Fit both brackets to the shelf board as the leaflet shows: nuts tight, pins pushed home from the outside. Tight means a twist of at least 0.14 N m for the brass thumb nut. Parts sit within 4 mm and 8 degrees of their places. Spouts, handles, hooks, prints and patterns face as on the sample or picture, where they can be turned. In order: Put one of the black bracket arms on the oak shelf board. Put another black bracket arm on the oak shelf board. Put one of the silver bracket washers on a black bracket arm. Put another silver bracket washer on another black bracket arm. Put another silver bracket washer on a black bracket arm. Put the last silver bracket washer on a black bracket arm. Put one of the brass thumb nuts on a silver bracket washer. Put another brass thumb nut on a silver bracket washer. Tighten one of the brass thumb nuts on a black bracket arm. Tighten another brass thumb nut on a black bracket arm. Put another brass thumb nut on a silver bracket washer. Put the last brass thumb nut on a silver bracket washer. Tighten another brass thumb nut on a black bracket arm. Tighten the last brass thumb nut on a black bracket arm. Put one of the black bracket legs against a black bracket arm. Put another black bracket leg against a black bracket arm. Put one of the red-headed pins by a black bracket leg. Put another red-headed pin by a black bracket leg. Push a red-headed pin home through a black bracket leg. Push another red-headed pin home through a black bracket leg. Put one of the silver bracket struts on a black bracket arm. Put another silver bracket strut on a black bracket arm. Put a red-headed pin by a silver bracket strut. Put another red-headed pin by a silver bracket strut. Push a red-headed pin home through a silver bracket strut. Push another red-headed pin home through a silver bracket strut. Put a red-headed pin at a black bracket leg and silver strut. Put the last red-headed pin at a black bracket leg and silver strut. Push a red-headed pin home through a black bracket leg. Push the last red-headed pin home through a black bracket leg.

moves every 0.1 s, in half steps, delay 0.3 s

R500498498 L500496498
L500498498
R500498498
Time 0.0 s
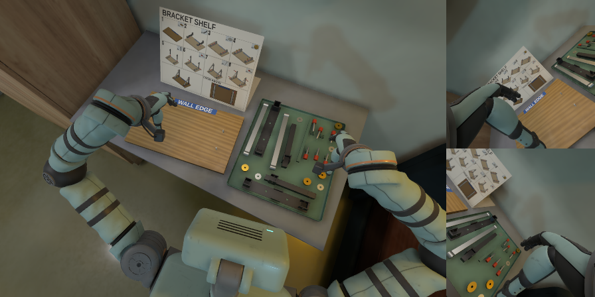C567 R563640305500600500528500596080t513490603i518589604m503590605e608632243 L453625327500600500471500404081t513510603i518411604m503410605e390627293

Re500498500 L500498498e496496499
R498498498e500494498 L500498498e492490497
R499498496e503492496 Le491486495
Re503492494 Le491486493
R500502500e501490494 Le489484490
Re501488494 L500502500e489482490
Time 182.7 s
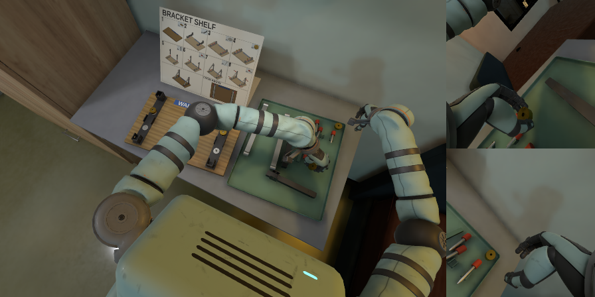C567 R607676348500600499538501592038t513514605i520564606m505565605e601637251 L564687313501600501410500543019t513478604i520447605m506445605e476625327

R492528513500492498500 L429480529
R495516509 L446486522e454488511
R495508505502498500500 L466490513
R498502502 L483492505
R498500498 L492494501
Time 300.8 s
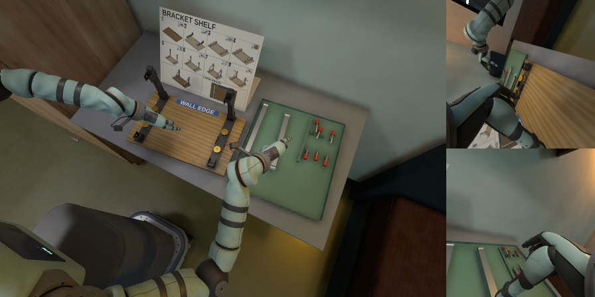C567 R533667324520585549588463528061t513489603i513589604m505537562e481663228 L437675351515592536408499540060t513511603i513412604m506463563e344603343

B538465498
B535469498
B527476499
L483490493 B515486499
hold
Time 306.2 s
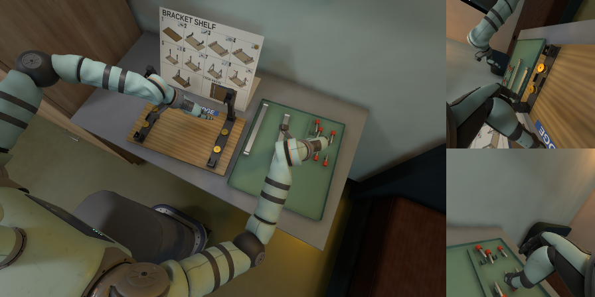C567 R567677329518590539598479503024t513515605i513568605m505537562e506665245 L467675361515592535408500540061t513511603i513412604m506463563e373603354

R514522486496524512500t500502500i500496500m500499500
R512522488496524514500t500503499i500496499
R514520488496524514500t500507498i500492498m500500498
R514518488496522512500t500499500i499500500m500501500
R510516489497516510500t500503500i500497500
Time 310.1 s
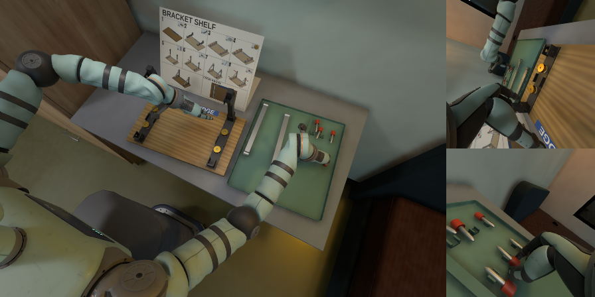C567 R575700323509597522593500463006t513526605i513553606m505537562e503659262 L467675361515592535408500540061t513511603i513412604m506463563e373603354

Rt501512495i502486494m500500497
Rt501514495i503485494
Rm500500497
Rt500509497i501490497m500500497
Rt500505499i500494498
Rm500500497
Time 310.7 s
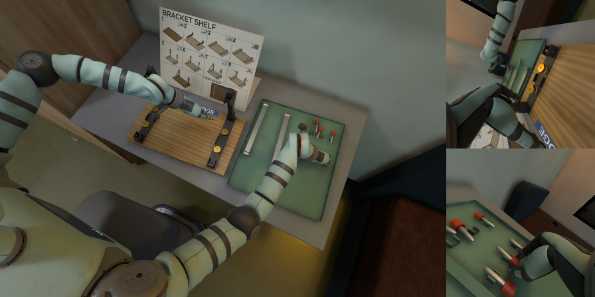C567 R575700323509597522593500463003t513527604i513550606m505537560e503659262 L467675361515592535408500540061t513511603i513412604m506463563e373603354

hold
Rt500506498m500500498
hold
hold
hold
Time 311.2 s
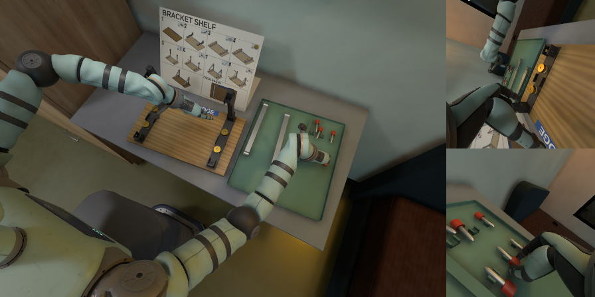C567 R575700323509597522593500463004t513527605i513551606m505537556e503659262 L467675361515592535408500540061t513511603i513412604m506463563e373603354

hold
hold
R496470499 L506502489498500500500t500492501i499504501
R490446502498496500500e506494499 L517508480498500502500t500486501i499510501
R466448509500484498500e498512488 L527512472496500501500t500485501i500512501
R441464515501472496500t500507499i501492498e484534475 L533516467496500501500t500487500i500510499
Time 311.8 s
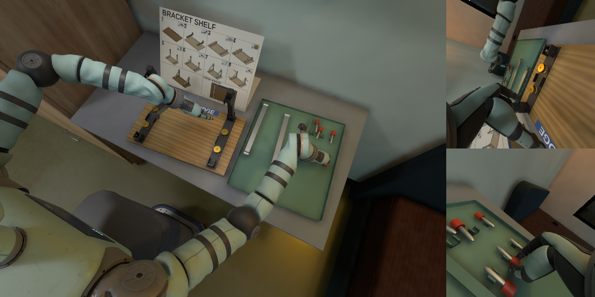C567 R575700323509597522593500463004t513527604i513551606m505537555e503659262 L467675361515592535408500540061t513511603i513412604m506463563e373603354

R426476519501466496500t501508498i502491497m500500499 L536518465496500501500t500487500i500508499
R422482520501462496500t501510497i502490496m500501498 L538520463494500501500t500486500i500510500
R424484523503462496500t501512496i502489496 L538518465494500501500t500487500i500513500
R424486523503462496500t501513496i501488496 L533516467496500501500t500492500i500512500
R424484523501462496500t502514495i502487495m500500499 L529514470496500501500t500498500i500504500m500500499
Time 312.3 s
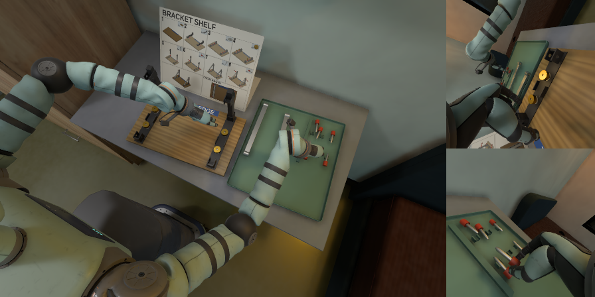C567 R564690326507597523598497480004t513527605i513550606m505537555e500665257 L475680354513594532409499540034t513492604i513427605m506463563e382607350

R424484523500462498500e493514483 L522510475t500501500i500502500
R424486523500462498500 L517506482498500500500t500500499i500502500
R426484521503462496500t502513496 L512504488498500500500t501494499i501508499m500500499
R438486519502468498500 L505502491t500499500i500502500m499500500
R453490513500478498500 L501500492t500494500i500506499
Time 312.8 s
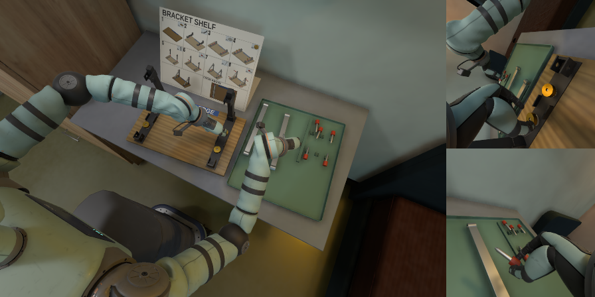C567 R544686332502596526599494515004t513528604i514550605m505538553e496672251 L484685346512596527409500540017t513481605i513440605m506463562e391614345

R470494508500486500500t502511497i501489496 L499498496500500500500t499501500i499498500m500500501
R485494504t502507498i500493498 Lt500501500
R494496501t502506499i500494499
R496496499m500500501
Li500499500
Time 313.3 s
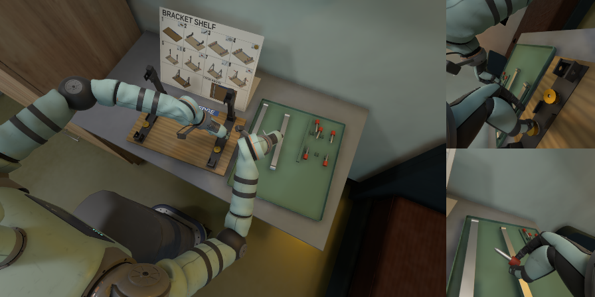C567 R530684337498596527592491539004t513527604i514550605m505538553e494675249 L487686344511596526409500540010t513477604i513445605m505463562e393616343

L498496500
hold
hold
hold
hold
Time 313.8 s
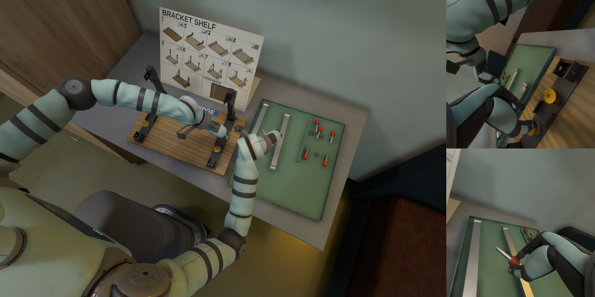C567 R529684337497596527591492540005t514527605i513551606m505538554e494675249 L487686344511596526409500540014t513479604i513442605m505463562e394616343

L496496497 B501498500
B502491500
B505481500
B507471500
B510462500
B512454501
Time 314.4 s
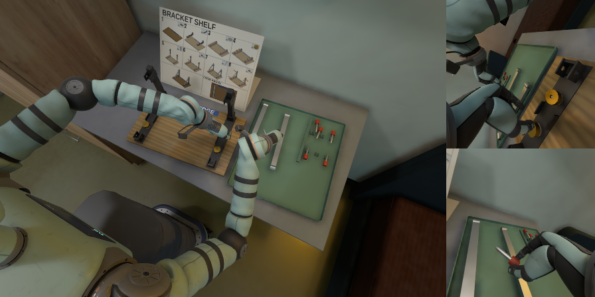C567 R531683337498596527591491540005t514527605i513551606m505538554e495675249 L489686343512596526409500540014t513479604i513442605m505463562e395616343

B513447501
B514441500
B515438500
B516436501
B517435501
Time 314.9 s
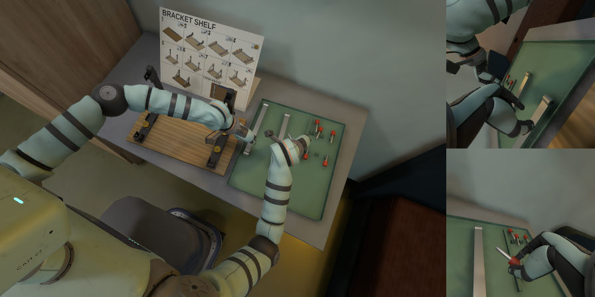C567 R556684331497596527591492540005t514527605i513551606m505538554e517675244 L513686338511596526408500540014t513479604i513442605m505463562e417616337

B516435500
Rt500506498i501493497m500499501 B515438500
B514443500
B513448500
B511455500
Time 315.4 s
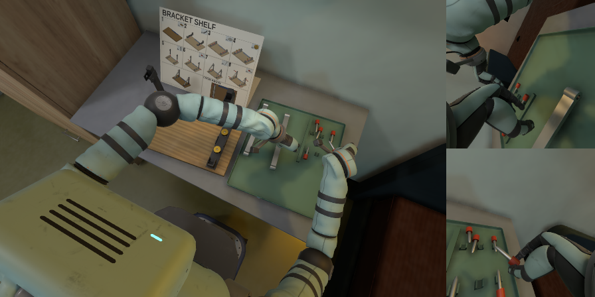C567 R592684322497596527591492540005t514527605i513551606m505538554e552675235 L549686329511596526408500540014t513479604i513442605m505463562e452616329

B510463501
B507472501
B505482500
B502492500
R492494499500500498500
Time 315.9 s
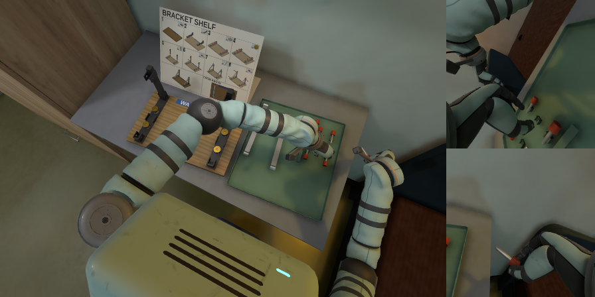C567 R617684317497596527591492540004t513526604i514550605m505537555e579675229 L574686323511596526408500540014t513479604i513442605m505463562e478616323

R494494499
hold
hold
hold
hold
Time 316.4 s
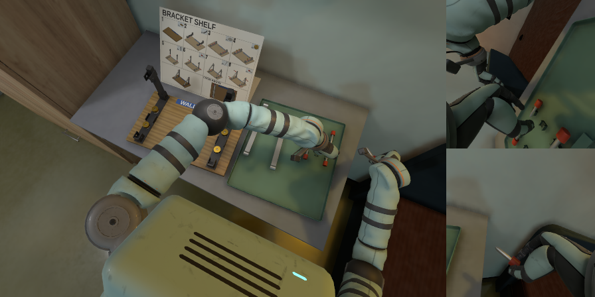C567 R619684316498596527591491540004t513526604i514550605m505537555e584675228 L576686323511596526408500540014t513479604i513442605m505463562e483616322

hold
hold
L510504485t500501500i500499500
L526514474
L526514474
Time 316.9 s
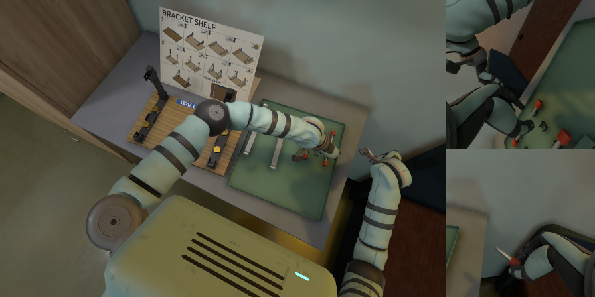C567 R620684316497596527591491540004t513526604i514550605m505537555e584675228 L577686323511596526408500540014t513479604i513442605m505463562e483616321

L517508480
L508502489
L501498494
hold
hold
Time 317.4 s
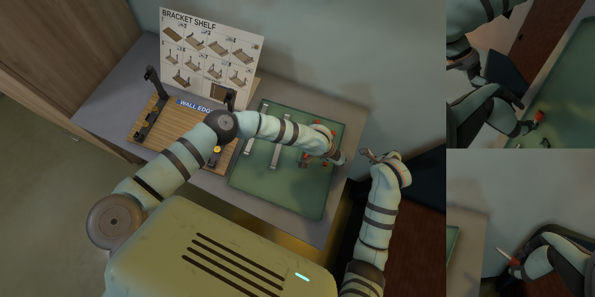C567 R620684316497596527591491540004t513526604i514550605m505537555e584675228 L583690318511596526408500540015t513480604i513441605m505463562e489620317

hold
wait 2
L496518499500498498500
L496538499
L496540499500498500500
Rt500507498i500494499 L496532497
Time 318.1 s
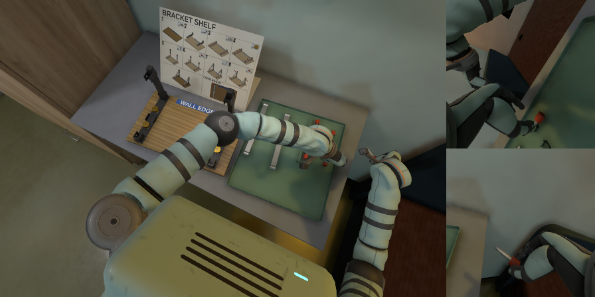C567 R620684316497596527591491540004t513526604i514550605m505537555e584675228 L583690317511596526408500540015t513480604i513441605m505463562e489620316

L496520497
L496508497
L496500497
hold
hold
